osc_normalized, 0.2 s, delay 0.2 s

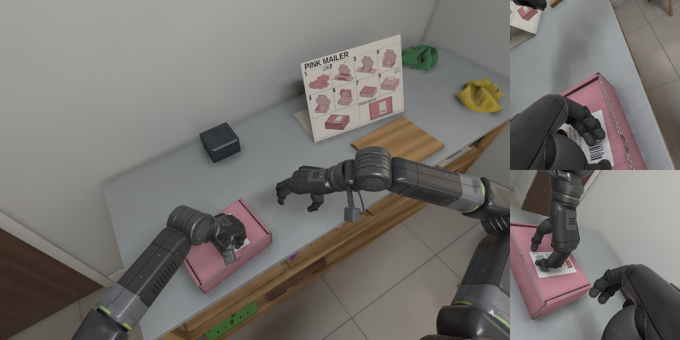R 480 -272 944, 17 12 -98, 80 56 21, 60, tips 15 10 124, 24 84 125, 7 84 125, -10 40 66, -21 39 60. L 534 -85 838, -4 20 -98, -18 96 20, 23, tips 15 -27 124, 24 -65 125, 6 -65 125, -10 -40 66, -22 -39 60. Base. Camera 219 -3 1561, 53 -32 -78, -60 -80 -8

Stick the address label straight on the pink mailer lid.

[0.000, 0.000, 0.000, 0.000, 0.000, 0.000, -0.24, 0.000, 0.000, 0.000, 0.000, 0.000, 0.000, 0.000, 0.000, 0.000, 0.000, 0.000, 0.000, 0.000, 0.000, 0.000, 0.003, -0.001, 0.023, 0.000, 0.000, 0.000, 0.42, 0.000, 0.000, 0.000, -0.001, -0.008, -0.002, -0.001, -0.006, -0.002, 0.000, 0.000, 0.000, 0.000, 0.000, 0.000, 0.000, 0.000, 0.000]
